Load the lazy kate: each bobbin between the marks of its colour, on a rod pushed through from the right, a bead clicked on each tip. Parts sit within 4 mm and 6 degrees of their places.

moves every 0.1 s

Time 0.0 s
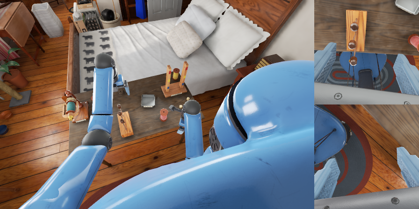C556 R539691337496600509534493594094e542653255 L449653367502600504598497520094e448623290

R500501500 L500501500
R499500504 L500506503499495498500
R499500510501499500500 L501515509499487494500
R498499517503499499500 L501522512497477489500
R496497524503499499500 L501525512493469485500
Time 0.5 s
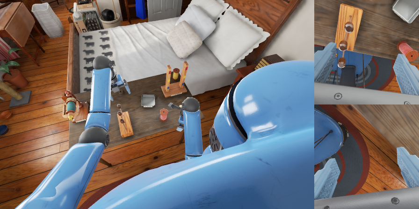C556 R538690342497599511533491594094e542654258 L449659370511599502591489539094e445620292

R495495528504498499500 L502521507489465484500
R496494528505497499500 L502515500487465484500
R496492527505497499500 L501509495485465483500
R496490526505498499500 L501504492483466483500
R497488525506497499500 L501500491482468484500
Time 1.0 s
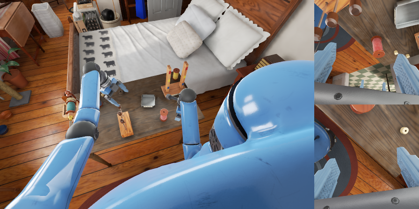C556 R536685358498598520528481594094e542655270 L450666370546589493536488593094e437615295

R497487524507497499500 L500499490481469484500
R497484524507497499500 L499498490480469483500
R497482523507496499500 L499496491479470483500
R497481521507496499500 L498494491478471483500
R498480520508496499500 L496493491478472482500
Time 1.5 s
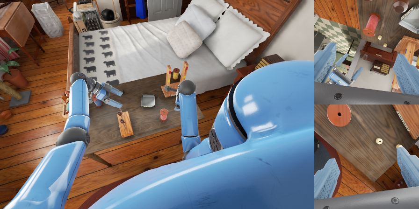C556 R534675371498595533521468593094e541655279 L449663364575567497480526595094e429618290

R498479519508496499500 L494492492478473482500
R498478518508496499500 L493491492476473482500
R498477518508496499500 L492491492476474481500
R498477517508496499500 L491491493476474480500
R498477517508496499500 L489490494475475480500
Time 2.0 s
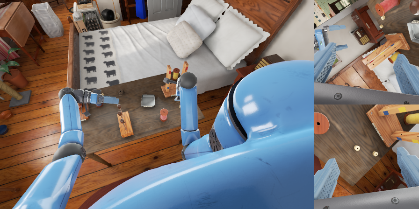C556 R533662381497589546513454588094e541654286 L445658361591539516459573554094e423629279

R498476517508496499500 L488490493474476480500
R498476516508496499500 L487490494475476479500
R498476516509496499500 L486490494475476478500
R499476515509496499500 L484490494475477478500
R499476515508496499500 L483491495475478478500
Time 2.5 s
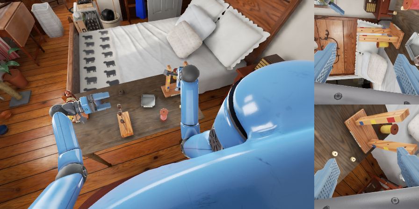C556 R532648390495580560505441580094e540653293 L437651358588517544483598496094e424640263

R498476515508496499500 L483492495475478477500
R498476515508496499500 L482493494475478476500
R498475515508496499500 L481493494475478476500
R498475515508496499500 L480493494476478476500
R498475514508497499500 L479494494477478475500
